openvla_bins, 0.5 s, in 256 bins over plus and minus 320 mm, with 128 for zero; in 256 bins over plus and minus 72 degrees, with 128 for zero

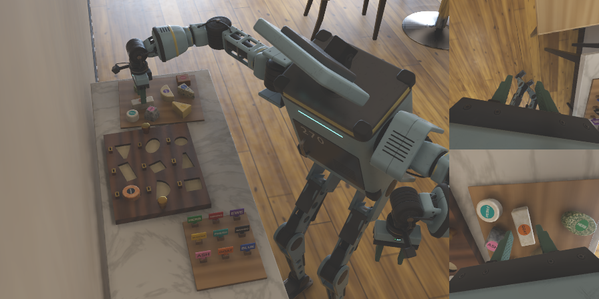R -320 -206 2249, -1 73 68, -33 -64 69, 48. L 437 288 1548, -1 73 68, -99 -12 11, 48. Base. Camera 1441, 1 -73 -68

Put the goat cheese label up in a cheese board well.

128 135 135 128 128 128 111 128 128 128 128 128 128 111 128 128 128
